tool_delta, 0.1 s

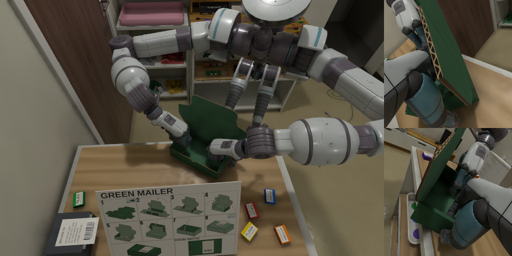R -47 766 512, 9 99 -5, 86 -11 -50, 12, tips 22 36 152, 23 83 154, 8 54 89. L 120 782 434, 2 100 1, 93 -1 -38, 46, tips 21 -13 153, 21 -103 154, 8 -54 93. Base. Camera 818, 1 79 61, 100 -1 0

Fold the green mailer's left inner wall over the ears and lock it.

R499497500495500500488t500507499i501494499m500500499 L500500509496500500502t500500500i499495500m500500500 B500500500
